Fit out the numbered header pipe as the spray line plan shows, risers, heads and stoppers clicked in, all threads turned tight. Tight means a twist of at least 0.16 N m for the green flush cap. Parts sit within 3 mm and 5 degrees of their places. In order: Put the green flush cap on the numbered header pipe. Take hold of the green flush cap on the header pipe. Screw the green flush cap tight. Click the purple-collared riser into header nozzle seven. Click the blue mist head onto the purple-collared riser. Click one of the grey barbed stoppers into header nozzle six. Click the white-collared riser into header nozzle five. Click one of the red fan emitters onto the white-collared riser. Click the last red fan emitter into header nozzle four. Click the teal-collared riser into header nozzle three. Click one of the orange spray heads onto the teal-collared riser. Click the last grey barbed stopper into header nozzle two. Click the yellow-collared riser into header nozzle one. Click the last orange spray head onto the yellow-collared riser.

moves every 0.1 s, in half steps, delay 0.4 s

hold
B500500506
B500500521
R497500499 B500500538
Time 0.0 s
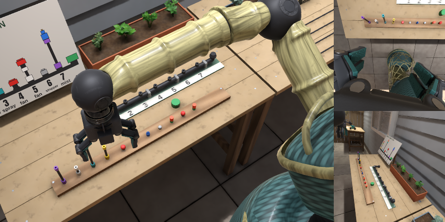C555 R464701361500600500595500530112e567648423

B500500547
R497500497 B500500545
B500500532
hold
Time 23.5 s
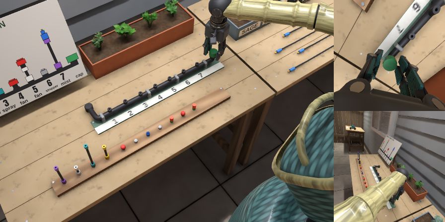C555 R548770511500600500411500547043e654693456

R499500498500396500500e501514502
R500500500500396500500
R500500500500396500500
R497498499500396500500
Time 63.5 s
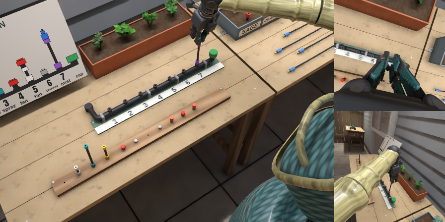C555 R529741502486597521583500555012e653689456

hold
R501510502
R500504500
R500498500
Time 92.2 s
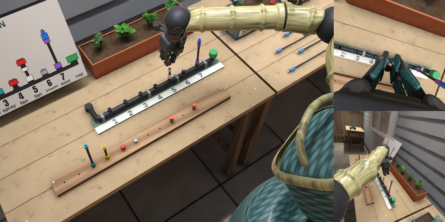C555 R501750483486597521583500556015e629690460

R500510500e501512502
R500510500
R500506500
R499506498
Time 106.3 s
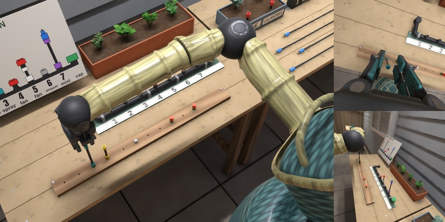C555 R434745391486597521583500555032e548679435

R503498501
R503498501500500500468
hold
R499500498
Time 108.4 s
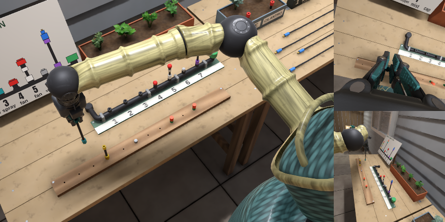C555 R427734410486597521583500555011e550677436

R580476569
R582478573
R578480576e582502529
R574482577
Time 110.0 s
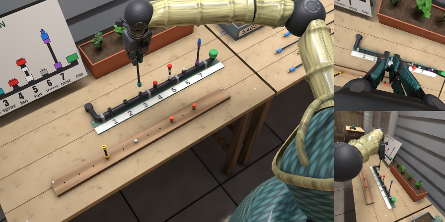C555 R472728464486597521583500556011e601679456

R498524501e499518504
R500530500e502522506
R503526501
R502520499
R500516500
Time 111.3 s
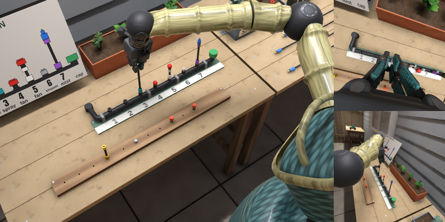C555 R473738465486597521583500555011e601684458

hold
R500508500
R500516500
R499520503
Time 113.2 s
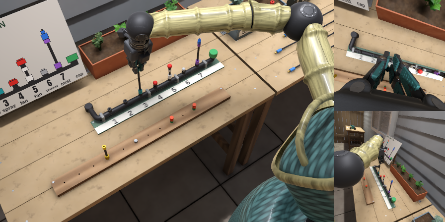C555 R473739465486597521583500555011e601684458

R501472497
R509460495
R525464492e525490500
R546482488
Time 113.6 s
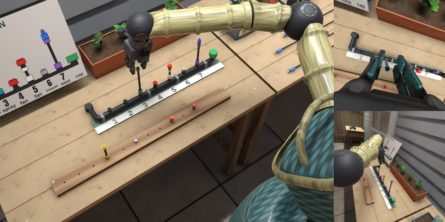C555 R473738465486597522583500555032e601683458

R564502484
R577524478
R583546476
R583562476
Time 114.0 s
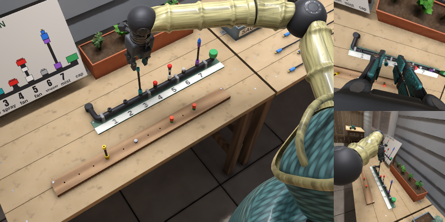C555 R475732464486597522583500555032e604680457

R579568479e575538506
R579570479
R581572479
R579570477
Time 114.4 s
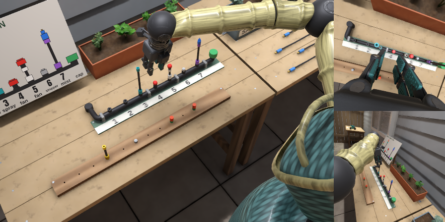C555 R491736460486596522583500555032e619682459

R576566476
R567566481e561538494
R552568484e549538495
R532566490e527536498
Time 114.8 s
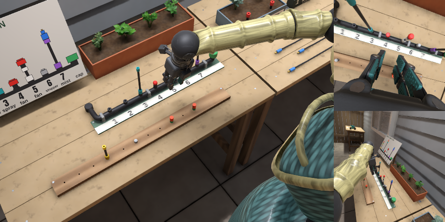C555 R508751455486596522583500555032e636690459

R513560496
R501548497
R499536498
R500520500
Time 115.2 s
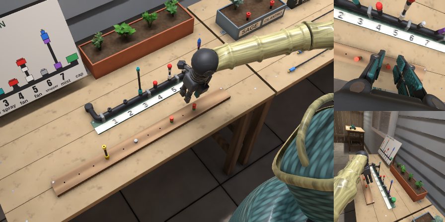C555 R522766451485596522583500555032e649697458

R500508500
hold
R497500499
hold
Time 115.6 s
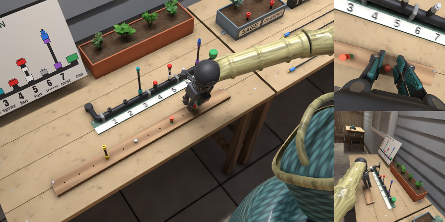C555 R524776451486597522583500555032e650702458

hold
hold
R497500499500500500468
hold
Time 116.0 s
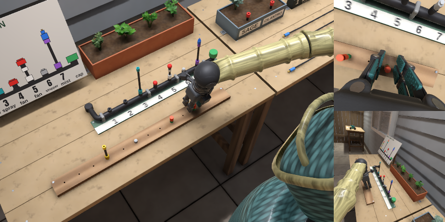C555 R524778451486597522583500555032e650702458

hold
R503498501
hold
R500500500
hold
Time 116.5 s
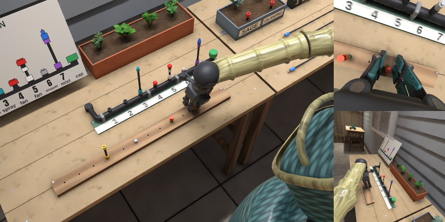C555 R524778451486597522583500555018e649703459

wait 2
R499488498
R497474499
R492456500e496482499
R480444504e490476501
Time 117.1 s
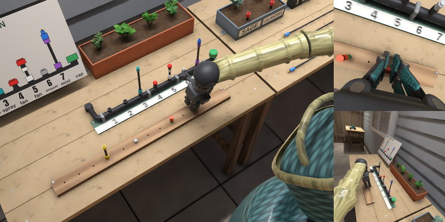C555 R524778451486597522583500555013e649702458

R464430511e470470503
R446420515
R434414517
R430414518
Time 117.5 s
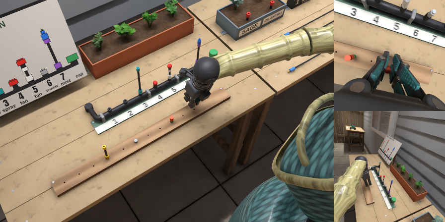C555 R523771451486597522583500555013e649700458

R431410520e435458501
R433410519e439464500
R432410517
R432412517
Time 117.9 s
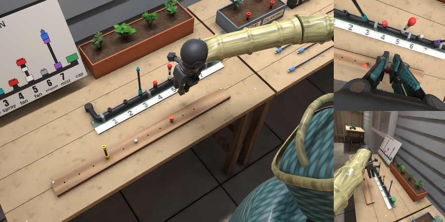C555 R511754454486597521583500555013e640692459

R428414518
R426426519
R428444518
R433466519e437492493
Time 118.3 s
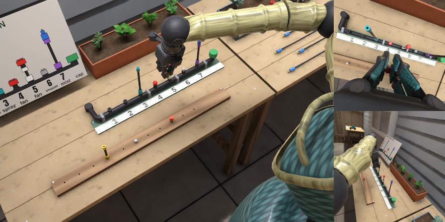C555 R497735458486597521583500555013e626683459

R442494516
R454518512
R471532509
R486534502
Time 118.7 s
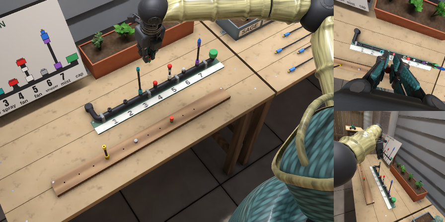C555 R481720462487597521583499555013e611675456

R497524499
hold
hold
hold
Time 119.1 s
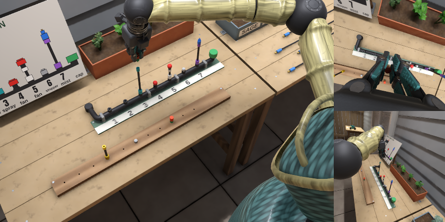C555 R473724465486597522583499555013e601676456

R500508500
R500518500
R500520500
R500516500
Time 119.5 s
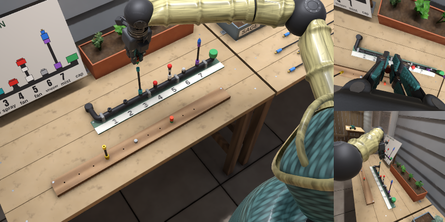C555 R473726464486597522583500555013e601678456

R500512500
R500510500
R500510500
R500510500
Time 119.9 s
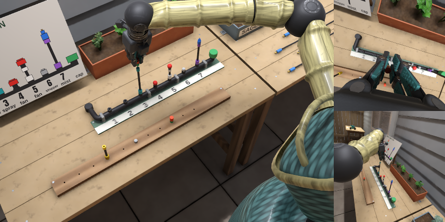C555 R473730465486597522583500555013e601679456

R499508498
R499506498
hold
hold
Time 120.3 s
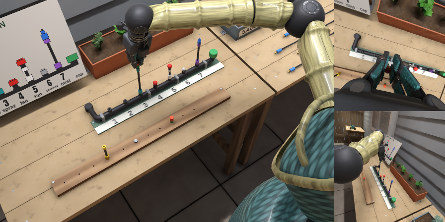C555 R473732465486597522583500555013e601680457

hold
R500506500
R499512503
R499516503
R499520503
R499520503
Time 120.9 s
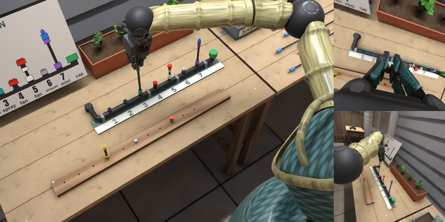C555 R473733465486597522583500555013e601681457

hold
R498510501
R500504500
R500498500
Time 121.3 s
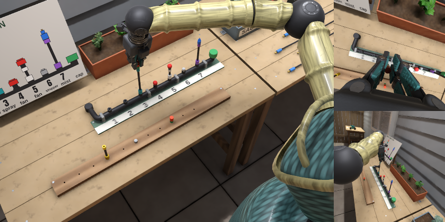C555 R472733465486597522583500555013e601681457

R500494500
hold
hold
R500494500500500500519
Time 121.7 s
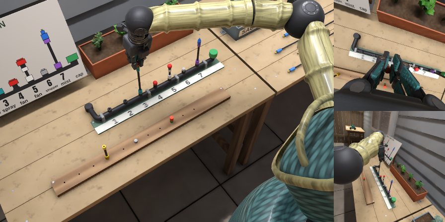C555 R473733465486597521583500555013e601681457

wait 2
R499500498
R499490498
R499470498
R500458492e499486496
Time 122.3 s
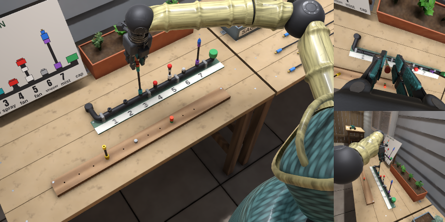C555 R473732465486597521583500555032e601680457

R500456481
R499470463
R497486442
R495514424
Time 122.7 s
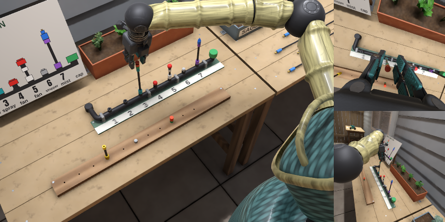C555 R472730465486597521583500555032e601679456

R494536414
R493552410e482516502
R493560410e473524502
R493566412
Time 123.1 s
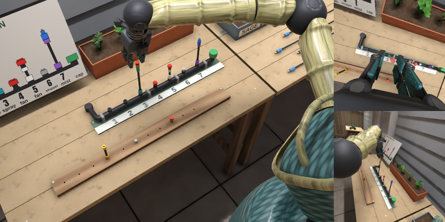C555 R472723457486597521583500555032e600675455

R496564413
R497562417
R496560428
R495566445e471534501
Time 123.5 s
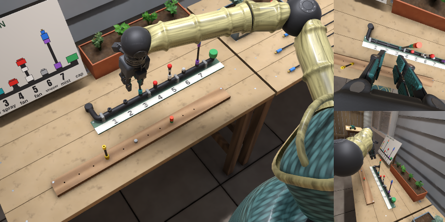C555 R471733438486597522583500555032e596678455

R497580463
R499592477
R500592485
R500582492e489546504
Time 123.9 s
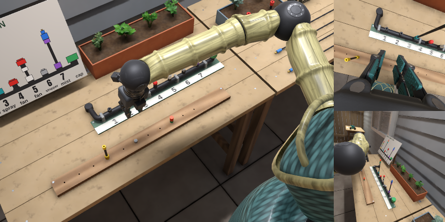C555 R471747421486597522583500555032e590681455

R499568496e493544504
R499552498
R500536500
R502522499
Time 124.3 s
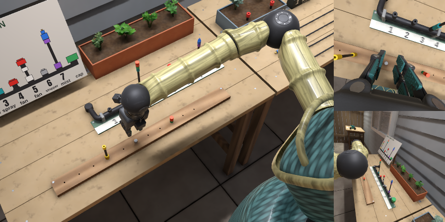C555 R470765415486597522583500555032e585690455

R503508501
hold
hold
hold
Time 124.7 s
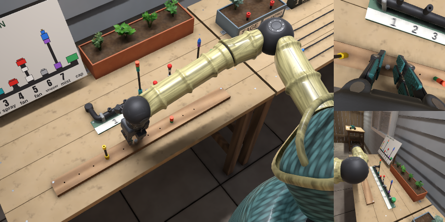C555 R470777415486597521583500555032e583697456

R497500499
R497500499500500500468
hold
hold
hold
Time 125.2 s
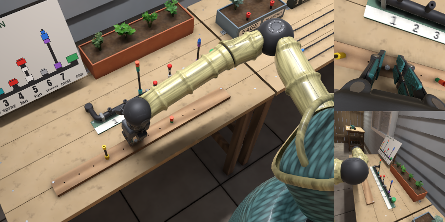C555 R470778415486597521583500555032e584698456

R500500500
hold
hold
R500488500
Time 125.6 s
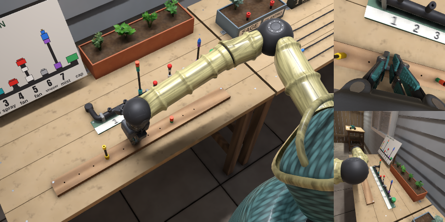C555 R470778415486597521583500555012e583698456

R501476502
R498462507
R495456518e508480500
R487456540e511484501
R483462560e513488502
R478460576e513488502
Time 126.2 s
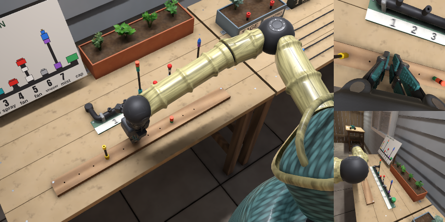C555 R470775415486597521583500555012e584696456

R475460587e511488501
R474460592e506490500
R475462587
R477472581
